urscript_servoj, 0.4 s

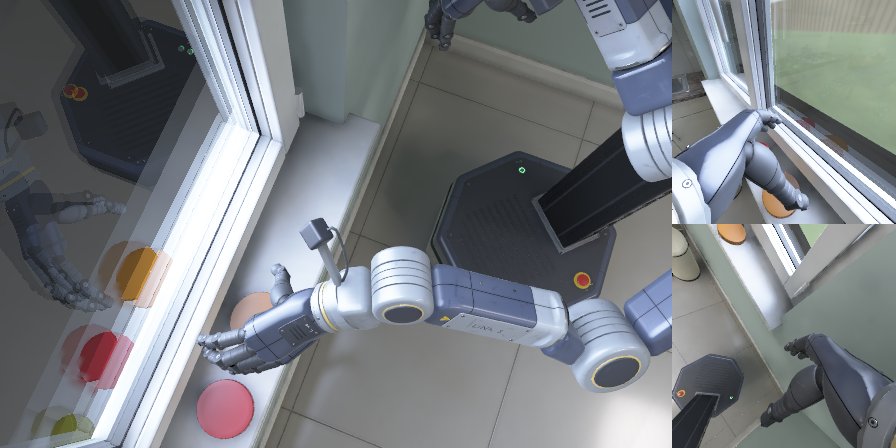R joints -59 98 50 121 -110 -111 -48, 307 -198 243, -40 15 -91, 85 -31 -42, 96, tips 15 -12 123, 21 106 124, 4 106 125, -13 107 122, -28 104 102. L joints 4 68 -41 57 20 -59 71, 754 11 186, 36 -52 -77, -90 -42 -13, 96, tips 15 19 119, 21 -112 120, 4 -113 122, -13 -114 118, -29 -111 97. Torso joints 677. Camera 680 142 970, -10 -23 -97, -92 40 0
servoj([-1.0327, 1.7111, 0.8737, 2.1123, -1.9245, -1.9300, -0.8439]) # right
rq_move(0) # right
set_thumb([0.015, -0.012, 0.123]) # right
set_index([0.021, 0.106, 0.124]) # right
set_middle([0.004, 0.106, 0.125]) # right
set_ring([-0.013, 0.107, 0.122]) # right
set_little([-0.028, 0.104, 0.102]) # right
servoj([0.0670, 1.1928, -0.7183, 0.9997, 0.3540, -1.0290, 1.2318]) # left
rq_move(0) # left
set_thumb([0.015, 0.019, 0.119]) # left
set_index([0.021, -0.112, 0.120]) # left
set_middle([0.004, -0.113, 0.122]) # left
set_ring([-0.013, -0.114, 0.118]) # left
set_little([-0.029, -0.111, 0.097]) # left
set_torso([0.677])

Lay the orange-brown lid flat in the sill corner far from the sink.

servoj([-1.0332, 1.7027, 0.8774, 2.1194, -1.9166, -1.9280, -0.8451]) # right
servoj([0.0667, 1.1844, -0.7159, 1.0054, 0.3474, -1.0284, 1.2323]) # left
set_thumb([0.015, 0.018, 0.119]) # left
set_index([0.021, -0.112, 0.121]) # left
set_middle([0.004, -0.112, 0.122]) # left
set_little([-0.028, -0.111, 0.098]) # left
set_torso([0.635])
